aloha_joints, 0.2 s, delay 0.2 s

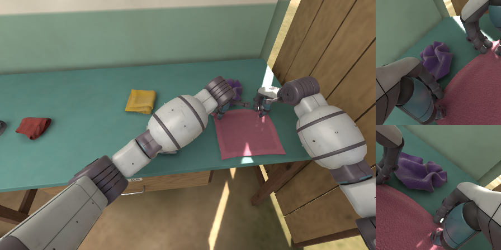R joints 36 38 -9 100 34 -70 11, 729 -398 822, 1 -1 -100, 100 5 1, 17, tips 21 38 153, 30 76 155, 6 76 154. L joints 64 4 -59 85 14 -76 43, 733 -212 823, 0 -1 -100, -95 30 -1, 15, tips 21 -40 154, 30 -75 155, 6 -74 155. Torso joints 492. Base. Head -6 52. Camera 182 -7 1451, 62 -6 -78, -10 -99 0
[1.123, 0.064, -1.021, 1.482, 0.242, -1.334, 0.747, 0.12, 0.021, -0.040, 0.154, 0.030, -0.075, 0.155, 0.006, -0.074, 0.155, 0.636, 0.660, -0.152, 1.739, 0.586, -1.221, 0.184, 0.15, 0.021, 0.038, 0.153, 0.030, 0.076, 0.155, 0.006, 0.076, 0.154, 0.492, 0.000, 0.000, 0.000, -0.101, 0.901]

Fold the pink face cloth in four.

[1.116, 0.069, -1.023, 1.495, 0.239, -1.342, 0.750, 0.00, 0.021, -0.047, 0.154, 0.030, -0.066, 0.155, 0.006, -0.067, 0.155, 0.625, 0.665, -0.149, 1.748, 0.588, -1.225, 0.187, 0.03, 0.021, 0.045, 0.153, 0.030, 0.068, 0.155, 0.006, 0.068, 0.154, 0.491, 0.000, 0.000, 0.000, -0.100, 0.900]
